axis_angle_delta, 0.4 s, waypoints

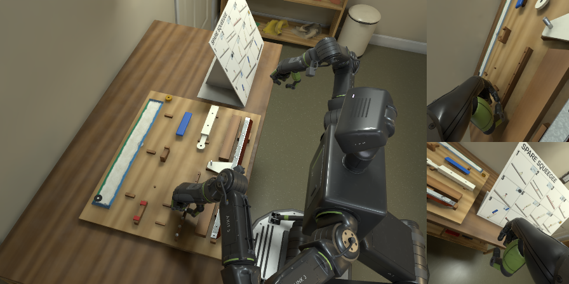R 257 -346 89, 0 1 -100, 98 -20 0, 7, tips 17 31 106, 18 63 108, 6 43 74, -10 40 66, -22 39 60. L 456 214 36, 14 36 -92, -95 31 -2, 0, tips 18 -35 106, 19 -55 108, 6 -44 72, -10 -40 64, -21 -39 58. Base. Camera 289 621 945, 13 -59 -79, -96 -27 4

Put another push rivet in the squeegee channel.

right position: 0.0 0.0 0.0; gripper: 0.8; thumb: 0.0 0.0 0.0; index: 0.0 0.0 0.0; middle: 0.0 0.0 0.0; ring: 0.0 0.0 0.0; little: 0.0 0.0 -0.1
left position: -0.1 -0.1 1.8; rotation: 0.29 0.82 -0.49 0.1; thumb: 0.0 -0.3 -0.1; index: 0.0 0.4 -0.2; middle: 0.0 0.0 -0.4; ring: 0.0 0.0 -0.3; little: 0.0 -0.1 -0.3
base: 0.0 0.0 0.0
